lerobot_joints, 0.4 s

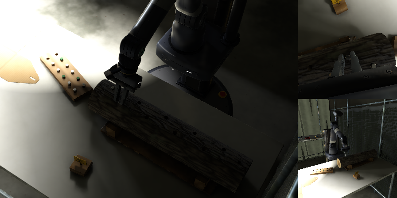R joints 0 27 84 0 50 0, 578 5 169, 34 0 -94, 1 -100 0, 18. Torso joints 429. Base. Camera 1346 561 1519, -50 -28 -82, -55 84 5
{"j1.pos": -0.5, "j2.pos": 26.5, "j3.pos": 83.7, "j4.pos": 0.1, "j5.pos": 49.6, "j6.pos": -0.3, "grip.pos": 16, "t1.pos": 429.5, "forward.pos": 0.0, "left.pos": 0.0, "turn_left.pos": 0.0}

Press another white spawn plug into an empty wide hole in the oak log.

{"j1.pos": -0.5, "j2.pos": 26.8, "j3.pos": 82.4, "j4.pos": 0.1, "j5.pos": 50.7, "j6.pos": -0.2, "grip.pos": 0, "t1.pos": 429.5, "forward.pos": 0.0, "left.pos": 0.0, "turn_left.pos": 0.0}
